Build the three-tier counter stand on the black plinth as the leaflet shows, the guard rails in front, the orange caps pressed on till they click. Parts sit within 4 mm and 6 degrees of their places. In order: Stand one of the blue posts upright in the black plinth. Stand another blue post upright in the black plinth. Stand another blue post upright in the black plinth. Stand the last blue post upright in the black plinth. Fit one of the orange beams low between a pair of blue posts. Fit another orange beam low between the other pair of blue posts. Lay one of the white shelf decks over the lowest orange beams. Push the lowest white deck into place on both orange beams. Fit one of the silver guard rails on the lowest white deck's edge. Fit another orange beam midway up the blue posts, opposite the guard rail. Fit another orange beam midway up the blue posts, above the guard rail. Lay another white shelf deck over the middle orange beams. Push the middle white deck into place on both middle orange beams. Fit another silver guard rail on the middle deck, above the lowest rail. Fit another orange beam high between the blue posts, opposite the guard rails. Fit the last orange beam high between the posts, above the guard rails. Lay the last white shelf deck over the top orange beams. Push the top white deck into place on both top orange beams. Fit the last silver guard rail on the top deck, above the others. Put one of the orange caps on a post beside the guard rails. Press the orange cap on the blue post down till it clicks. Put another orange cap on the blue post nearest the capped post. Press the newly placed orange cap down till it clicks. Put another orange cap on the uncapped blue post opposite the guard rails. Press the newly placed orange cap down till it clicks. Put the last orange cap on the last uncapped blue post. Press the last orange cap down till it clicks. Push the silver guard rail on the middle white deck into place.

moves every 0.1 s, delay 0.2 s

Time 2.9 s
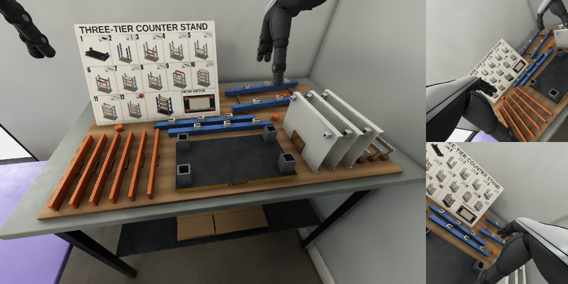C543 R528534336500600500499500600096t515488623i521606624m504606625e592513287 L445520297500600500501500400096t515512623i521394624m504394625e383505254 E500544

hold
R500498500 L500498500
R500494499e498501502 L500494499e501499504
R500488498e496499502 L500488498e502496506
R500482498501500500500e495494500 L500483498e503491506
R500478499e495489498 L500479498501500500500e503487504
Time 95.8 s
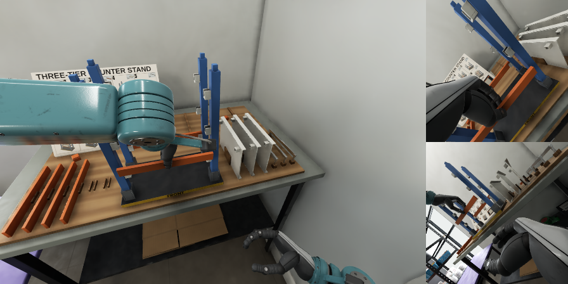C537 R525621291402498479479502598037t516521624i521573625m504573625e587608209 L473577326487599504518506402002t517462623i521444623m505446621e415522274 E484538

L501501508494505497500
L501501509494505496500
L500501510495505497500
L498502510498505498500
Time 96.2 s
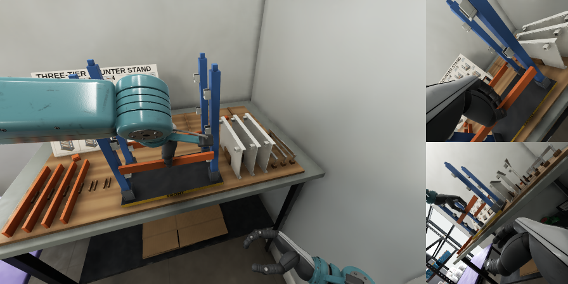C537 R525621291402498479479502598037t516521624i521573625m504573625e587608209 L474578328490600499514501401002t517462623i521444623m505446621e414523274 E484538

L495503508
L493502503e496499498
L494501501500499500500
L496500502500497500500
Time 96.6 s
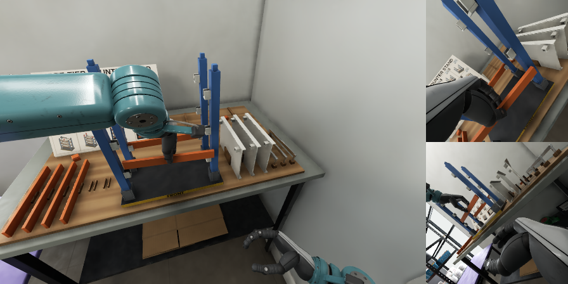C537 R525621291402498479479502598037t516521624i521573625m504573625e587607208 L473579332493600496507496400002t517462623i521444623m505446621e413525274 E484538

L497501504500495500500
L498502506500494500500
L500503505500495500500
L501502503
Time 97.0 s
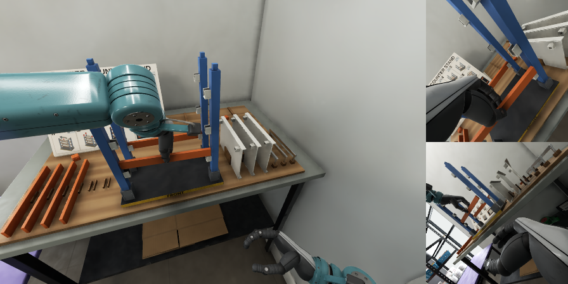C537 R525620291402498479479502598037t516521624i521573625m504573625e587607208 L471579332493600496511496401002t517462623i521444623m505446621e413525274 E484538

L501501501
hold
hold
hold
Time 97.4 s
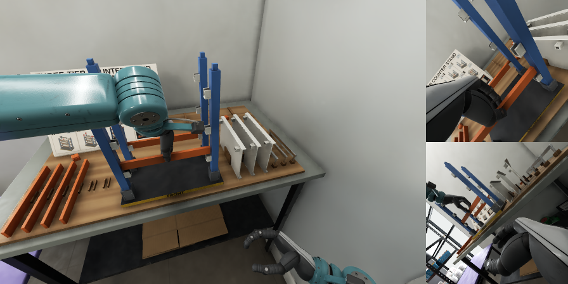C537 R525620291402498479479502598037t516521624i521573625m504573625e587607208 L471580334493600495516496401002t517462623i521444623m505446621e414525275 E484538

L500500501
L501501501
L501502500
L500503500
L500505500
L500506500
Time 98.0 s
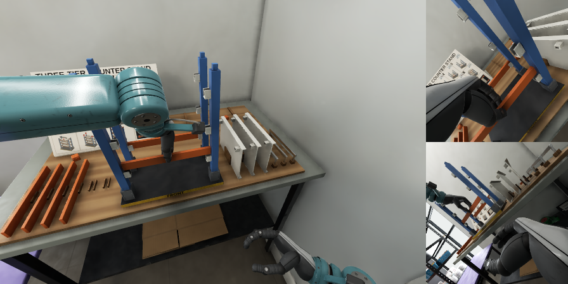C537 R525620291402497479479502598037t516521624i521573625m504573625e587607208 L471580334493600495516496401002t517462623i521444623m505446621e414526275 E484538

L500506499
L500506499499500500500
L500507500
L500506500
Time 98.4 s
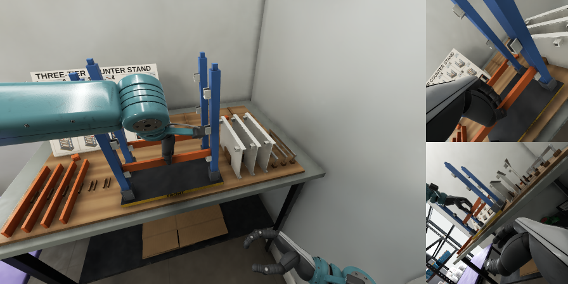C537 R525620291402497479479502598037t516521624i521573625m504573625e587607208 L471582334493600495516496401002t517462623i521444623m505446621e414527275 E484538

L500503500
L500501500
hold
hold
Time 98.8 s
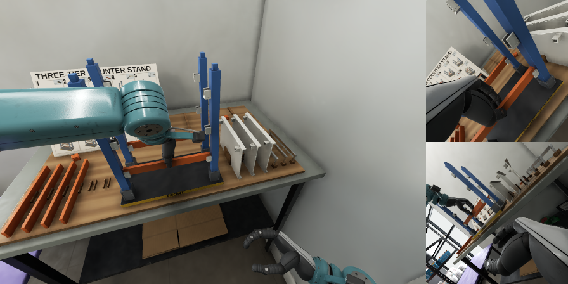C537 R525620291402498479479502598037t516521624i521573625m504573625e587607208 L471585334493600494516496401002t517462623i521444623m505446621e414528276 E484538

R499501500
R493508502497500500500
R483519505492499498500
R471532507488498497500
R460543507485498494500
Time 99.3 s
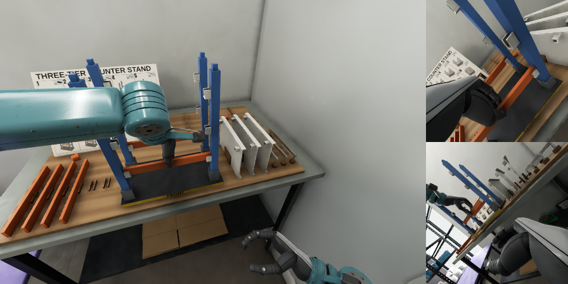C537 R523623291402497479479505598037t516521624i521573625m504573625e587608209 L471585334493600494516496401002t517462623i521444623m505446621e414528276 E484538

R450551504483497491500
R445556499483496489500e488513529
R444557493486495487500e488512531
R448554488490495484500e488511530
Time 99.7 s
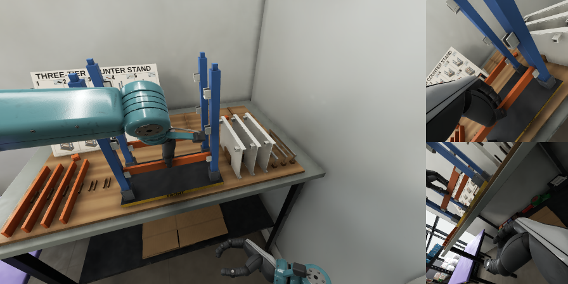C537 R505642293403501475476529593037t516521624i521573625m504573625e583613217 L471585334493600494516496401002t517462623i521444623m505446621e414528276 E484538

R455549487494495484500e489509529
R464542487498495486500e490506527
R474533489500496488500e492504522
R484523492501497491500e494503515
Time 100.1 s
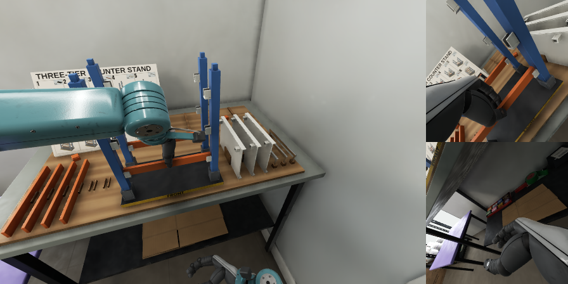C537 R484664288407516466477546586037t516521624i521573625m504573625e577618230 L471585334493600494516496401002t517462623i521444623m505446621e414528276 E484538

R492513495502498495500e497502508
R497505498501499498500e499500503
R499501500
hold
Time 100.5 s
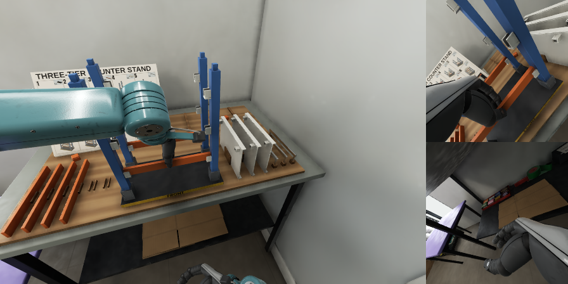C537 R478673285411526463478546586037t516521624i521573625m504573625e575619237 L471585334493600494516495401002t517462623i521444623m505446621e414528276 E484538

hold
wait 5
R499500500501500499500
R499501501507497497500
R498502504517493494500e503500508
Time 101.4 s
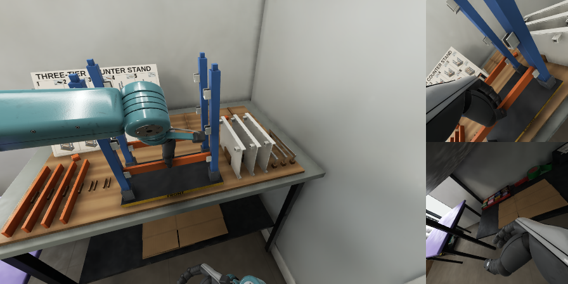C537 R478673285411527463478547586037t516521624i521573625m504573625e574619238 L471585334493600494516496401002t517462623i521444623m505446621e414528276 E484538

R498503507530489490500e506499514
R497503509542484487500e508498519
R496500510553479486500e510498523
R496495510562475486500e511496526
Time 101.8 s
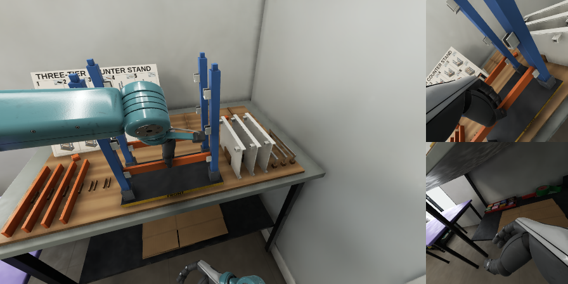C537 R477675287420548465471520594037t516521624i521573625m504573625e575619240 L471585334493600494516495401002t517462623i521444623m505446621e414528276 E484538

R495488507569472488500e513494528
R494481500572469490500
R495477490572467494500
R497475479570466499500
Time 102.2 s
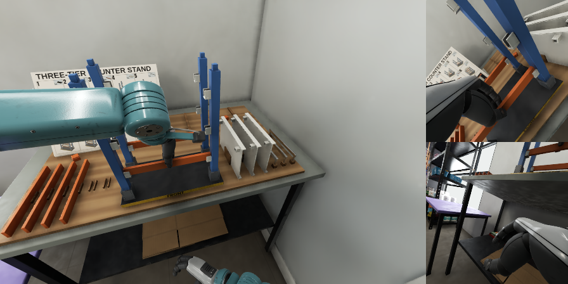C537 R476673292440580502437450560037t516521624i521573625m504573625e580618251 L471585334493600494516496401002t517462623i521444623m505446621e414528276 E484538

R502477469564466503500
R507481462555468506500e513487525
R511486461545472507500e511488522
R513491465535476508500
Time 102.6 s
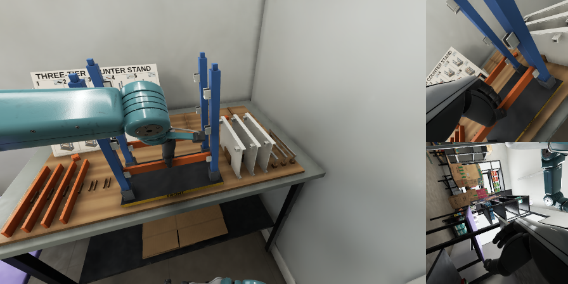C537 R475662283428555542431438463037t516521624i521573625m504573625e586613262 L471585334493600494516496401002t517462623i521444623m505446621e414528276 E484538

R512495473524482506500
R508498484513490504500
R503498494505496502500
hold
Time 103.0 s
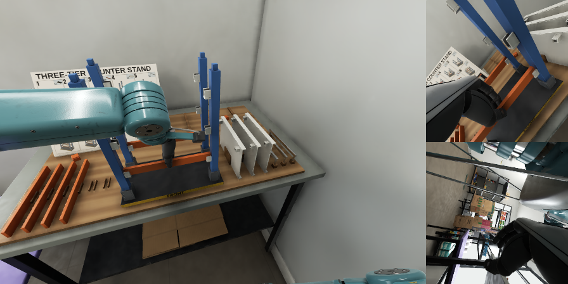C537 R480657270411528536455460420037t516521624i521573625m504573625e590609268 L471585334493600494516495401002t517462623i521444623m505446621e414528276 E484538

hold
hold
hold
R499496501501498498500t500502500i500497500m500498500 Lt501484494i499508497m500506497
R500489502503494496500t500504500i500495500m500496500 Lt500494498i500503499m500502499
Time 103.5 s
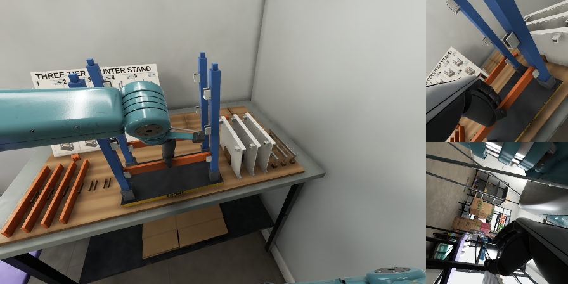C537 R480657269410526535457461418037t516521624i521573625m504573625e590609269 L471585334493600494516496401002t517462623i521444623m505446621e414528276 E484538

R501474506507489493500t500501500i500499500m500499500 Lt500501500i500499500m500499500
R501460510509485490500t500505499i500496499m500499500 L500500500t500501500i500499500m500499500
R502453514510483489500t499500500i500499500m500498500 L500496500t500501500i500498500m500498500
R503452515511483490500t500504500i500496500m500498500e496444557 L500491500t500502500i500498500m500498500
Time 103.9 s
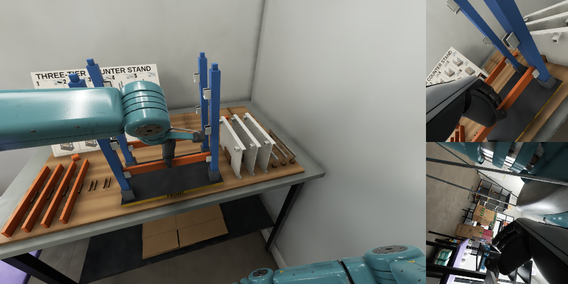C537 R480649270409531527464470412032t516524624i521570625m504571625e592604277 L471585334493600494516496401005t517464624i521443624m505445622e414528276 E484538

R505452517511482491500t501512498i500491498m500496499e491437552 L500485500501500500500t500507500i500494501m500494501
R507451518512480491500t500499500i500501500m500499500e486430547 L501479501501501500500t499508500i500492501m499492502
R508451521512479491500t499497501 L501473502502503500500i500494501m499493502
R510449524514477491500 L501461503505507499500t498504501m499495503e495482492
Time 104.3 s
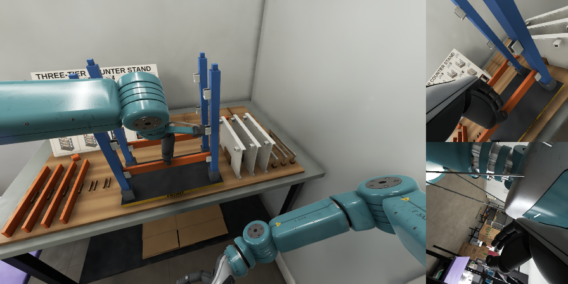C537 R482630276409541510485490402019t516531623i521563624m504568625e591581300 L471580334493600495515496401014t517468624i521438624m505440622e414526275 E484538

R512447527515475492500e490457512 L500450504508510499500i500498501e491479488
R515447531516474494500t500499500e490441508 L497444505510512500500m500498501e489479485
R519450535517475496500e489438505 L495442505510513500500m500499500e488481484
R520450538518475499500e494449500 L489441505510514500500e484483483
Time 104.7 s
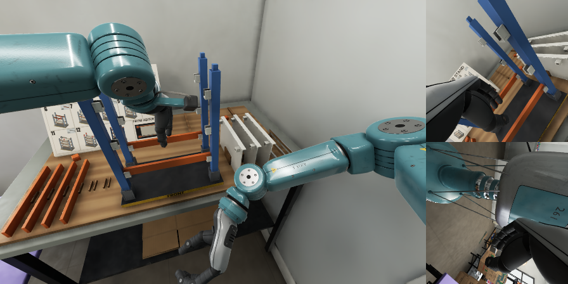C537 R488606287416553487523513404028t515526624i521568625m504568625e586548313 L471560336494600506502507400026t515474625i521433625m504434625e411517270 E484538

R523454539518476501500e499466496 L484442504511514500500
R525457542519477502500 L478445502512515501500
R527460544519478502500 L471450501511516502500
R528464546519480502500 L461458499510516504500
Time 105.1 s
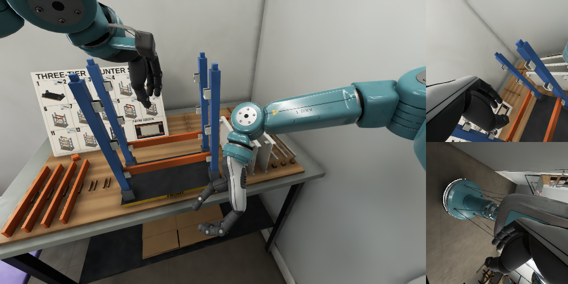C537 R498586303422558475553537424028t515525624i521568625m504568625e585530311 L465535338496597523481522404026t515474625i521433626m504433625e404512262 E484538

R530469547519482502500 L453468498509515506500
R531474549520483501500 L446482496505513507500e472509477
R532477550520484499500 L443496495500510508500e475511478
R532481551519484497500 L443510494496507508500e479513482
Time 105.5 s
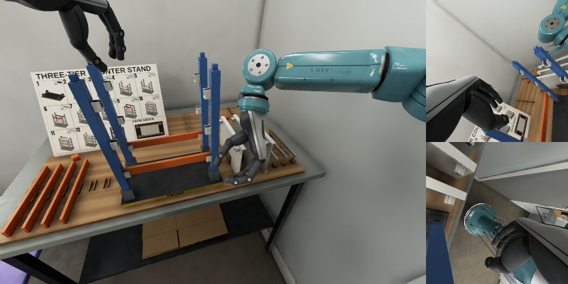C537 R509574320427563472567555449028t515525624i521568625m504568625e587524309 L449521338496593535461531413026t515474625i521433626m504433625e395513256 E484538

R533486552518485496500 L445521494493505508500e483515487
R532491554517486495500 L449530494490505507500e486516490
R532495554516487494500 L453535494489505506500e488516491
R531500554515487493500 L457540495489506505500e490516494
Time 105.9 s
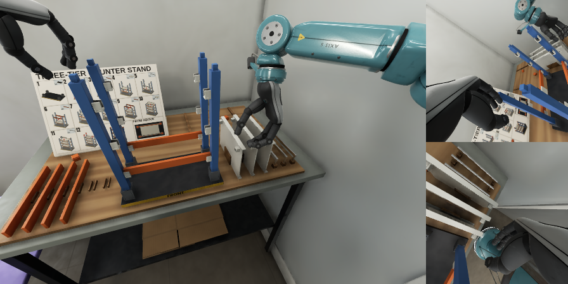C537 R523568342436573476577561481028t515525624i521568625m504568625e586520308 L425527335489595530450521416026t515474625i521433626m504433625e386519248 E484538

R530506553514487493500 L460543495489508504500e491516494
R525513548513488492500 L463547496490510502500
R519519541512489492500 L466549496491512501500
R509519526509491494500 L470552496493514501500
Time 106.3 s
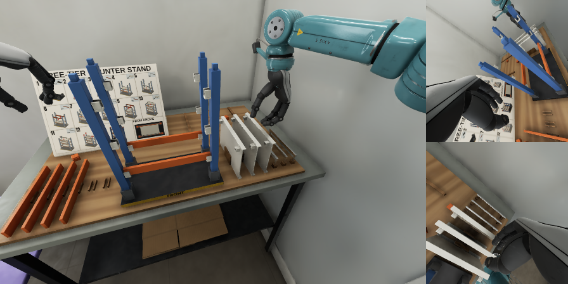C537 R538569367449584483584553511028t515525624i521568625m504568625e579520310 L405546332486598515439503421026t515474625i521433626m504433625e380528244 E484538

R502517512506493496500 L475554497495516501500
R499511504504496497500 L481556498496518500500
L487558500497520499500e503524508
R500501500500500500500 L495559502499522499500e506523512
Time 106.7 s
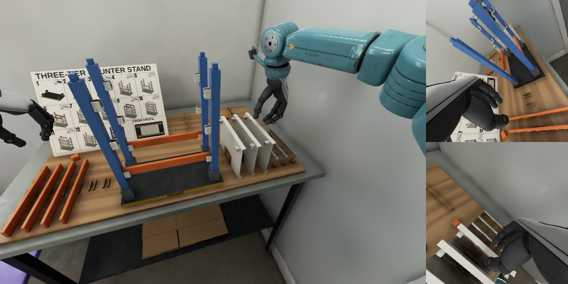C537 R541575375457589487586545525028t515525624i521568625m504568625e578523312 L394569330488599509422497437026t515474625i521433626m504433625e379539245 E484538

L502558504501522498500
L509552505502520498500
L513543506502517499500
L511530504502510500500
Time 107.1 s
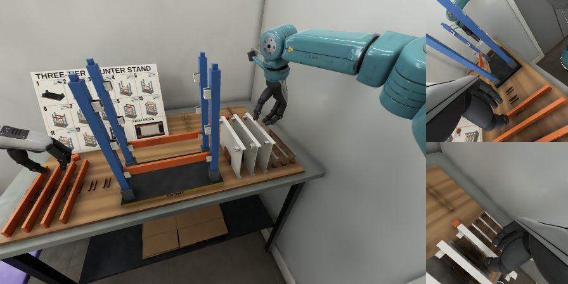C537 R541576375457589487586545525028t515525624i521568625m504568625e578523312 L394591331494599511408499461026t515474625i521433626m504433625e381547249 E484538

L506519502
L502509501500500500500
hold
hold
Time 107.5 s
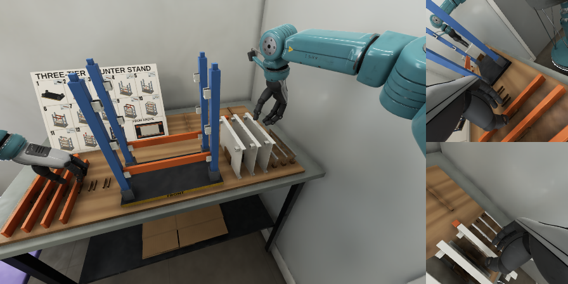C537 R541576375457589487586545525028t515525624i521568625m504568625e578523312 L397603333496599514404500472026t515474625i521433626m504433625e384554253 E484538

hold
R498505499
R497509499
R496513499
R495515499e499503501
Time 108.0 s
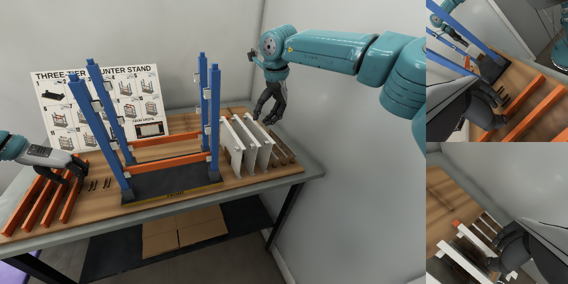C537 R540576374457589487586545525028t515525624i521568625m504568625e578523312 L398603333496599514404500472026t515474625i521433626m504433625e385554254 E484538

R495514499e498502501
R496511499
R498506499501500500500
hold
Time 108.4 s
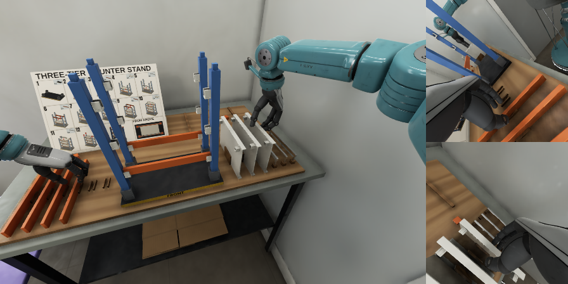C537 R538582374457589487586545525028t515525624i521568625m504568625e577525312 L397603333496599514404500472026t515474625i521433626m504433625e385554254 E484538

hold
hold
Rt500509501i501494501m500494501
Rt503520495i501488497m500489496
Rt504523492i501488497m501489495
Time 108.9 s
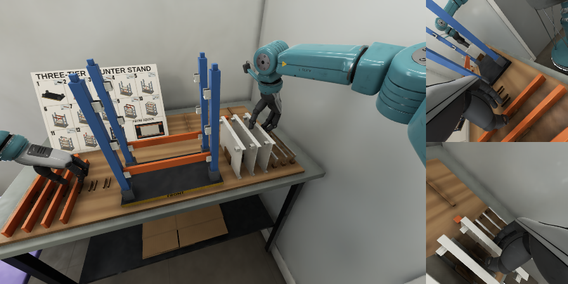C537 R538584374457589488586545525028t515525624i521568625m504568625e578525312 L398603333496599514404500472026t515474625i521433626m504433625e385554254 E484538

Rt504522491i500488496m501489495
Rt504521488i499489495m501490494
Rt503521488
Ri498489495m500490494
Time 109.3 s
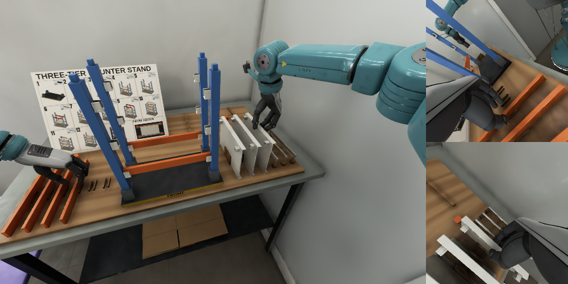C537 R538584374457589488586545525001t518542621i523558624m505558622e578525312 L398603333496599514404500472026t515474625i521433626m504433625e385554254 E484538

Rt502520489
hold
Ri499489496
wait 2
R500493500
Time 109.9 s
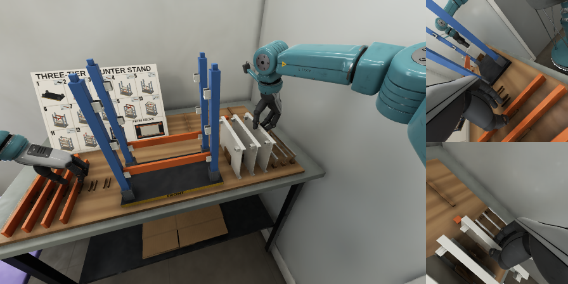C537 R538584374457590488586544525000t518543620i523558623m505559621e578525312 L397603333496599514404500472026t515474625i521433626m504433625e385554254 E484538

R500486500
R499479499
R499475499
R499477500
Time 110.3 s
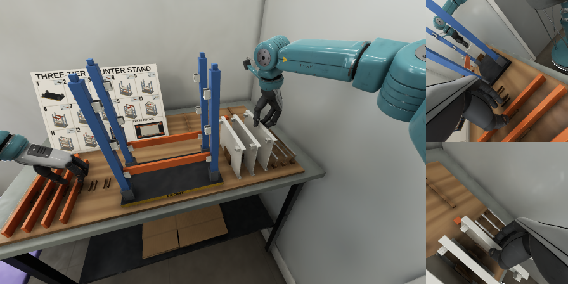C537 R538580374457590488586544525000t518543620i523558623m505559621e577524312 L397603333496599514404500472026t515474625i521433626m504433625e385554254 E484538

R500482500
R500490500
hold
R500500500
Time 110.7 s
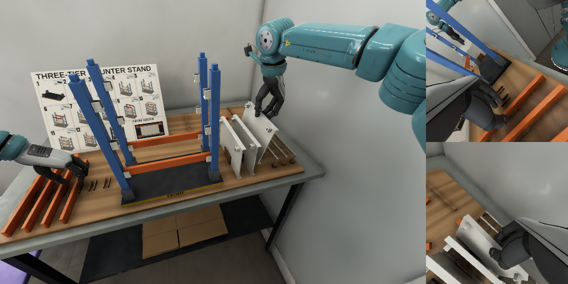C537 R538572374457589488586545525000t518544620i523558623m505557621e576521311 L398603333496599514404500472026t515474625i521433626m504433625e385554254 E484538

hold
hold
R500498498502502498500
R501495493505504496500
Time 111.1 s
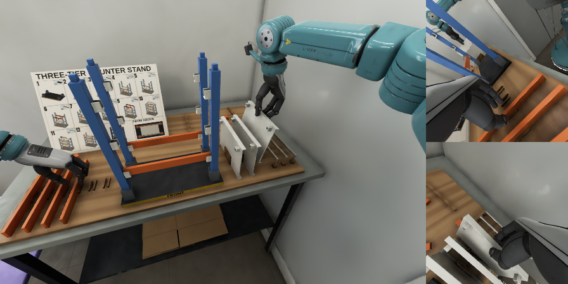C537 R538571374457589488586545525000t518544620i523558623m505557621e576520311 L398603333496599514404500472026t515474625i521433626m504433625e385554254 E484538

R504493481509508494500
R508493467513511492500
R509495453517515490500
R508498446519517490500e524481480
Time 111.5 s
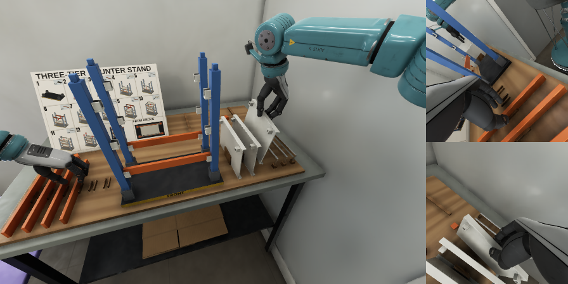C537 R539570369463593500591537522000t518544620i523558623m505557620e580518309 L398603333496599514404500472026t515474625i521433626m504433625e385554254 E484538

R504501446520519491500
R500503450520520492500
R495504456519521494500
R491504460519521496500
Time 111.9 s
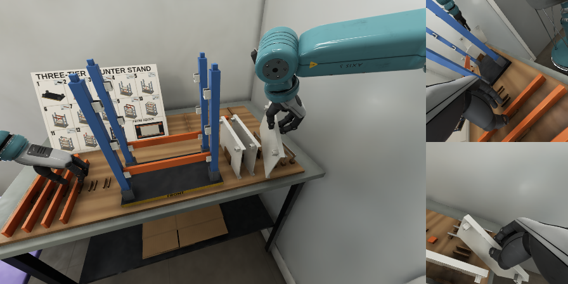C537 R542569349479591535598520506000t518544620i523558623m505557620e591510301 L397603333496599514404500472026t515474625i521433626m504433625e385554254 E484538

R486504464519522499500
R482503467519522502500e456488506
R476502470517522506500e453487503
R470499472516522510500e451482496
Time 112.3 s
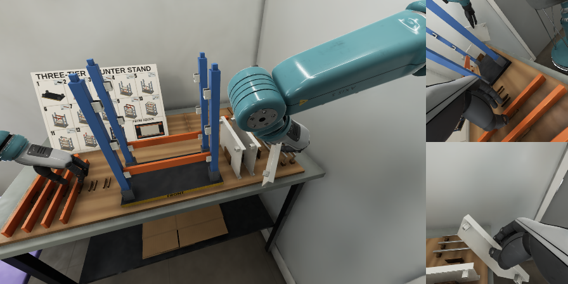C537 R539570333498578563596519481000t518544620i523558623m505557620e581506303 L397603333496599514404500472026t515474625i521433626m504433625e385554254 E484538

R463496475513521515500e456483492
R458493476511519519500
R454490477508516523500
R450486478506513526500
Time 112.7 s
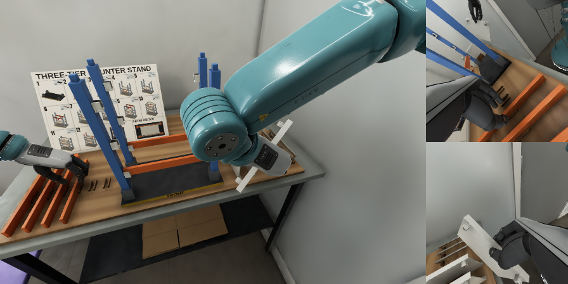C537 R526569323508562578582541459000t519544620i523558623m505557620e562499301 L398603333496599514404500472026t515474625i521433626m504433625e385554254 E484538

R447482477503509526500e485495495
R446480477501505526500
R447479477500502525500
R449478479500499523500
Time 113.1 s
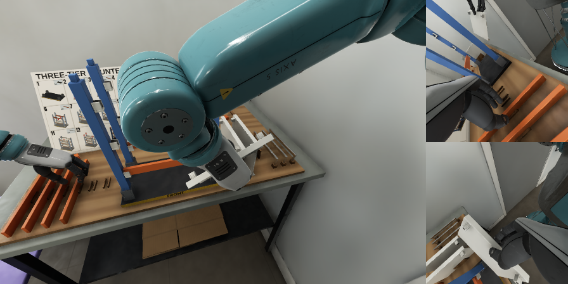C537 R502562312498558582551571451000t519544620i523558623m505557620e552495298 L397603333496599514404500472026t515474625i521433626m504433625e385554254 E484538

R454480484499497520500
R461485491499497517500
R473495502501497513500
R485504511504497509500
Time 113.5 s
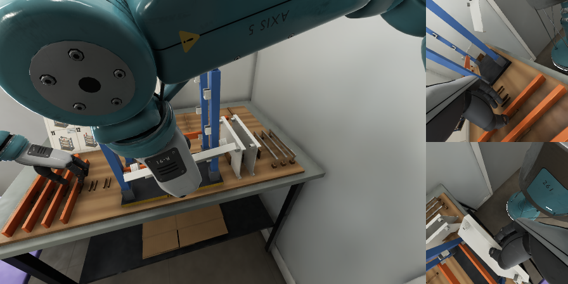C537 R485554305482555581531582451000t519544620i523558623m505557620e549494296 L398603333496599514404500472026t515474625i521433626m504433625e385554254 E484538

R492513517510498507500
R494518517514499506500
R495521516516500505500
R496522516517500505500e484500495
